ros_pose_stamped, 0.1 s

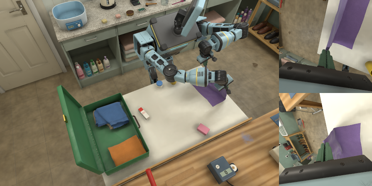R 618 127 159, 0 56 -83, 0 -83 -56, 3. L 371 131 159, 0 30 -95, 1 -95 -30, 1. Base. Camera 1108 -740 1240, -54 23 -81, 43 90 -3
right_pose: {position: {x: 0.6175, y: 0.1267, z: 0.1586}, orientation: {x: -0.956, y: 0.000, z: 0.001, w: 0.294}}
right_gripper: {position: 0.0028}
left_pose: {position: {x: 0.3711, y: 0.1313, z: 0.1588}, orientation: {x: -0.988, y: -0.005, z: 0.000, w: 0.153}}
left_gripper: {position: 0.0014}
base: {forward: 0.0000, left: 0.0000, turn_left: 0.000}

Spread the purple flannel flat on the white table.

right_pose: {position: {x: 0.6178, y: 0.1261, z: 0.1551}, orientation: {x: -0.956, y: -0.002, z: 0.003, w: 0.292}}
right_gripper: {position: 0.0056}
left_pose: {position: {x: 0.3713, y: 0.1296, z: 0.1558}, orientation: {x: -0.989, y: -0.007, z: 0.002, w: 0.151}}
left_gripper: {position: 0.0000}
base: {forward: 0.0001, left: 0.0000, turn_left: 0.000}
